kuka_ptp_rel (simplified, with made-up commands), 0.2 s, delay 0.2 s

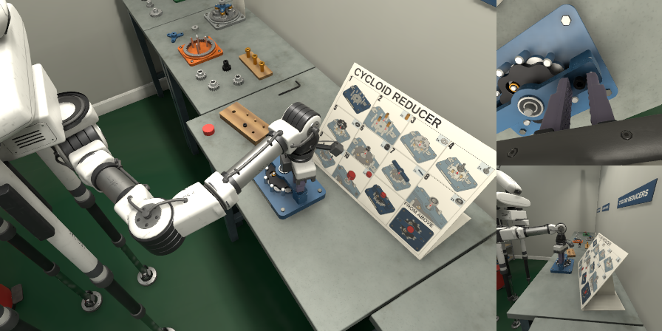R joints 77 93 -81 93 94 -98 -150, 705 -276 80, 0 0 -100, -24 -97 0, 19. Torso joints 594. Base. Camera 411 -754 846, 21 60 -77, 90 -42 -9

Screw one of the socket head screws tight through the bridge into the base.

GRIP(0.0)
